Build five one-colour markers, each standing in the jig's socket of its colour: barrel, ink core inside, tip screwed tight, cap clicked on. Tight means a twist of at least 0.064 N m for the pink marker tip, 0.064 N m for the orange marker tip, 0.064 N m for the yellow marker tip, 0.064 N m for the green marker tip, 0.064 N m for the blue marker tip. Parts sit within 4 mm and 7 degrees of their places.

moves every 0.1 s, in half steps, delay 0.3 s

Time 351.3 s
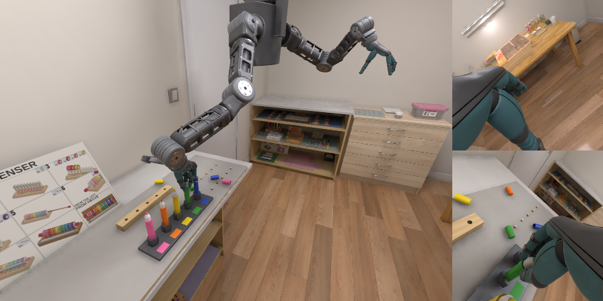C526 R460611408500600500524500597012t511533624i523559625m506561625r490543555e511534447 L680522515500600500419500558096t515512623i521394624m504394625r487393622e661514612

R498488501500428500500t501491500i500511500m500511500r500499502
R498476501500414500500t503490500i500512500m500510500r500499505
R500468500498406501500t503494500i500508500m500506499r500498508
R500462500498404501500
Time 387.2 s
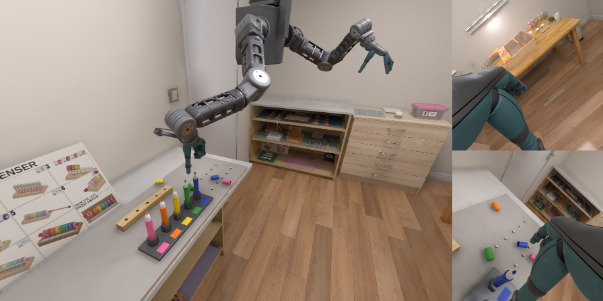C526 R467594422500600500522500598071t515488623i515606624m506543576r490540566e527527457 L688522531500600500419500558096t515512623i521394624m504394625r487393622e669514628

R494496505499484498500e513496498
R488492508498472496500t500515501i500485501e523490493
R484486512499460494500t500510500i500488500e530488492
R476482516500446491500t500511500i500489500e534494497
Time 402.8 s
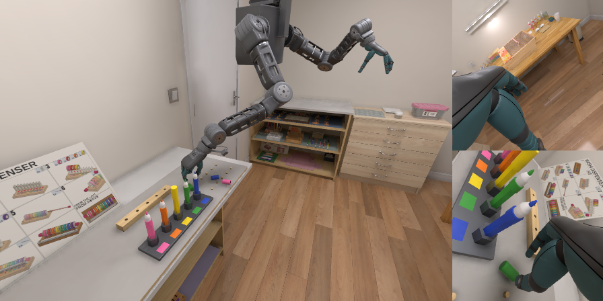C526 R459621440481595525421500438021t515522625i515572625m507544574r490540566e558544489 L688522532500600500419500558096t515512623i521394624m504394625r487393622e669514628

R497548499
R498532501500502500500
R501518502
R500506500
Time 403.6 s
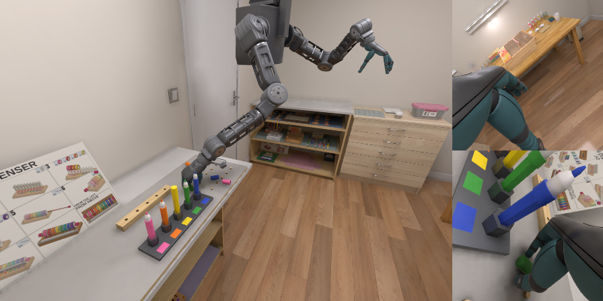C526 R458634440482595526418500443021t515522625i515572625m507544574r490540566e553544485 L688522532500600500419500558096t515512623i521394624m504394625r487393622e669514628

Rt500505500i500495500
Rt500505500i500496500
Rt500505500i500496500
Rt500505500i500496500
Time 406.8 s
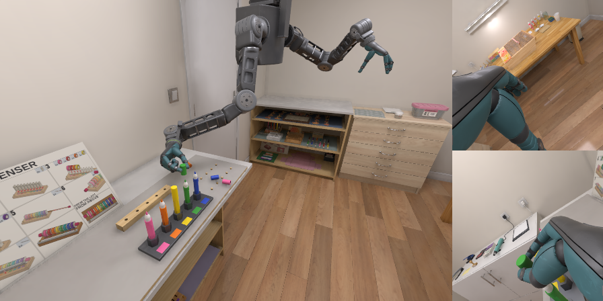C526 R459593410572531438435500424006t515533624i515562625m507545563r490542556e519551489 L688522532500600500419500558096t515512623i521394624m504394625r487393622e669514628

hold
R501514497e492504511
R503526496e484506521
R502538499e477508526
R502542499e473506522
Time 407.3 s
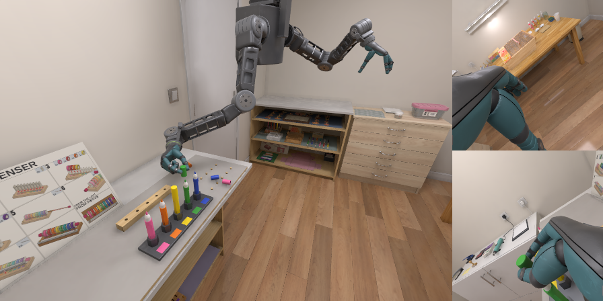C526 R459593409572531438434499425006t515533624i515562625m507545563r490542556e518551490 L688522531500600500419500558096t515512623i521394624m504394625r487393622e669514628

R500540500e475502512
R500530500
R500516500
R500506500500500500500
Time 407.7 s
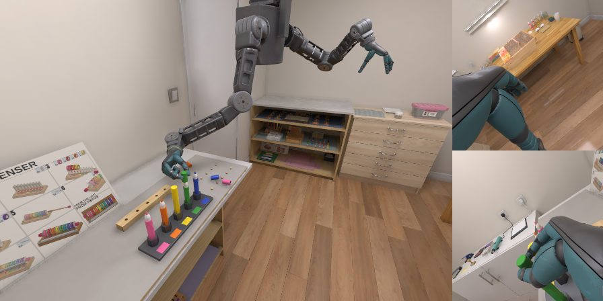C526 R460601409572531438435500424006t515533624i515562625m507545563r490542556e513552494 L688522532500600500419500558096t515512623i521394624m504394625r487393622e669514628

hold
R500500500
hold
Rt503528488i505473488r500501500
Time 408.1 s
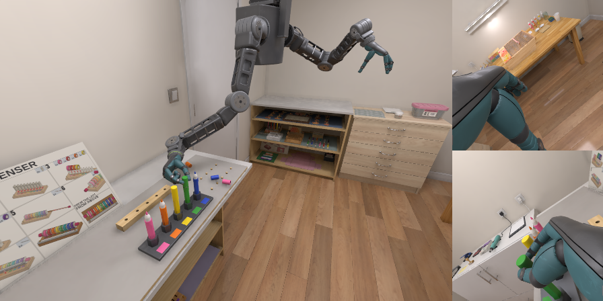C526 R460604409572531438435499424006t515533624i515562625m507545563r490542556e512552494 L688522532500600500419500558096t515512623i521394624m504394625r487393622e669514628

R500500500500502500500t501514496i502487496
R500500500500504500500t500499500i500501500r500499500
R501500502500504500500t500498500i499502500r500499500
R501500502500504500500t500496500i500504500
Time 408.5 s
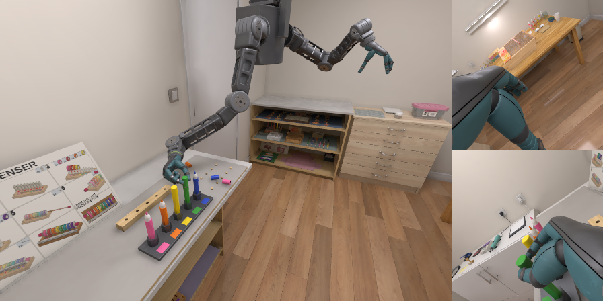C526 R460604409572531438434499424006t515533624i516562625m507545563r490543556e512552494 L688522532500600500419500558096t515512623i521394624m504394625r487393622e669514628

R500492500500504500500t500496500i500503500
R500482500
R503470507500498500500t500497500m500499504r500499504
R508462516m500498507r500499505
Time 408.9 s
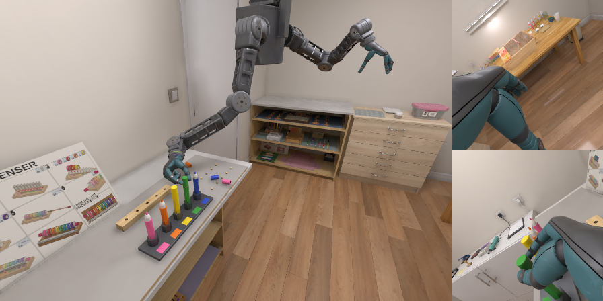C526 R460604409570531435432499426011t515529624i515566625m507545563r490542556e514552495 L688522532500600500419500558096t515512623i521394624m504394625r487393622e669514628

R513478523500496500500t500498500m500498508r500498506
R516508524i500501500m499500506r500499506
R514528520500496500500m499500504
R511530513
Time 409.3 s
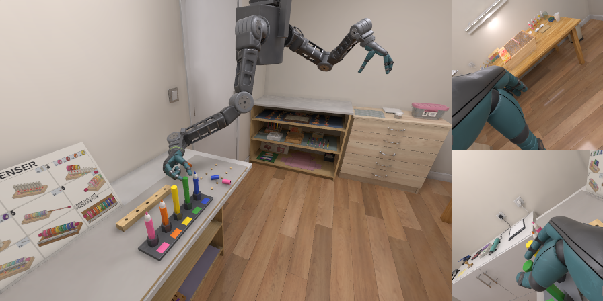C526 R461598411570531436433499426014t515526624i515568625m507543568r490541560e519554497 L688522531500600500419500558096t515512623i521394624m504394625r487393622e669514628

R509530509
Rr500500501
R509524509504498498500
hold
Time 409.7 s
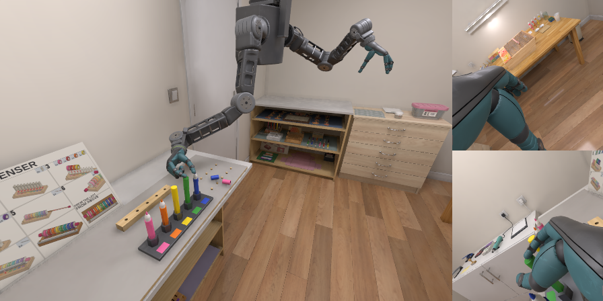C526 R462600414571531437434498425015t515525624i518568625m506543573r490540565e518554498 L688522531499600500419500558096t515512623i521394624m504394625r487393622e669514628

Ri495500500
Rt500497500i494501500
R508504507506504499500i494503500
R506478508504508503500m500501501
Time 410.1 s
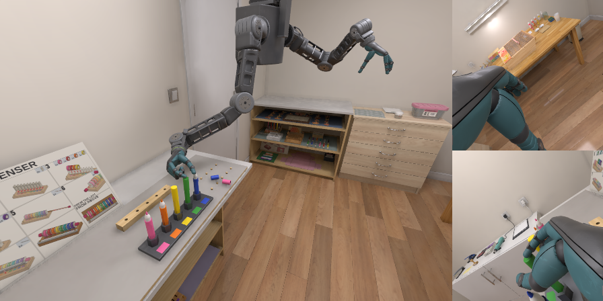C526 R462601414572529437435496424016t515525624i519569625m506543573r490540566e518554498 L688522531499600500419500558096t515512623i521394624m504394625r487393622e669514628

R513460514504518505500i494502500
R517450521507532505500i497500500e608498508
R529456533512546507500i500499499e645484502
R536462543515558508500i501498499e668456475
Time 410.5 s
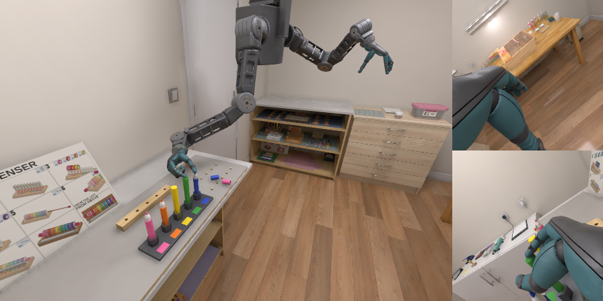C526 R463598415569531434432496427020t515523624i514572626m506543574r490540566e525555499 L688522532500600500419500558096t515512623i521394624m504394625r487393622e669514628

R539466545517562507500e673422439
R539472545519564507500e658388413
R540478547520564504500e633364403
R542484546521566503500e608350411
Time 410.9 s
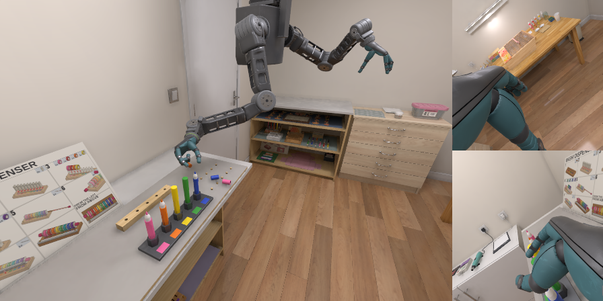C526 R468589422541541418411497454020t515522624i515572625m506544574r490540566e557547495 L688522532500600500419500558096t515512623i521394624m504394625r487393622e669514628

R544490545524566500500e585344424
R544494545524568495500
R541496545523570493500
R540502543521568492500
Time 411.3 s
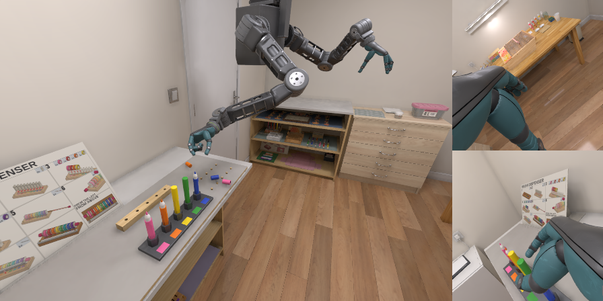C526 R475585431500553415400497498020t515522624i515572625m506544574r490540566e581518477 L688522531500600500419500558096t515512623i521394624m504394625r487393622e669514628

R540508541519566489500
R542520542519566484500e535496559
R544528541519566484500e512480507
R539538539515564486500e488470457
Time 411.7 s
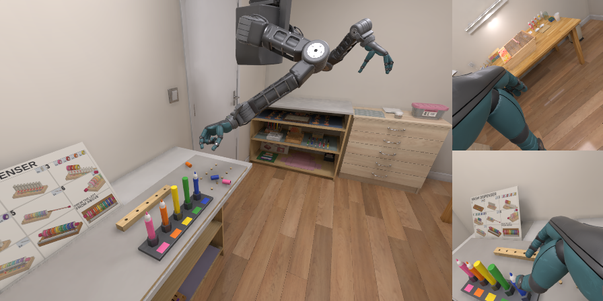C526 R482585441466566433410498544020t515522624i515572625m506544574r490540566e593503484 L688522531500600500419500558096t515512623i521394624m504394625r487393622e669514628

R537552540513562485500e470468428
R533572542510556484500e455482420
R531584536508548485500
R527590534505540487500
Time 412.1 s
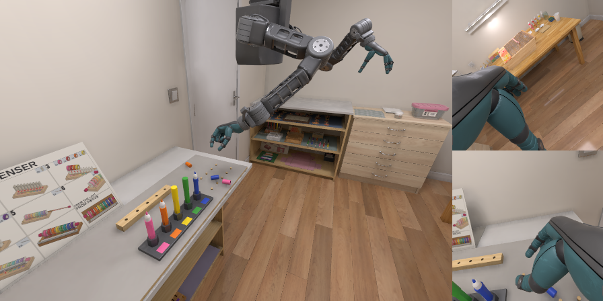C526 R489591451449576460438499579020t515522624i515572625m506544574r490540566e592498479 L688522531500600500419500558096t515512623i521394624m504394625r487393622e669514628

R523586529504532489500
R517576523503524492500
R512562516503518492500e474542497
R510548511502512495500
